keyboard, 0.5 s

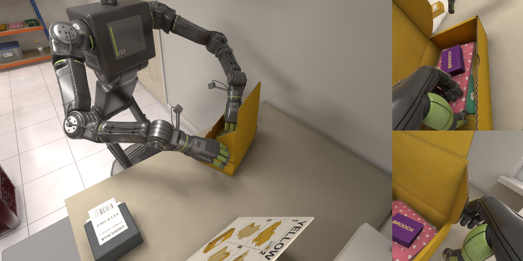R 67 548 470, 35 89 27, 92 -28 -29, 51, tips 15 14 125, 21 81 125, 4 79 125, -12 80 121, -28 82 109. L 138 618 680, -5 100 2, 6 -2 100, 24, tips 15 -27 124, 21 -67 125, 4 -66 124, -13 -68 122, -28 -70 109. Base. Camera 1460, 0 67 74, 100 0 0

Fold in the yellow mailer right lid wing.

R> x2 index 0 -2 0 L> z13 middle 1 -1 1
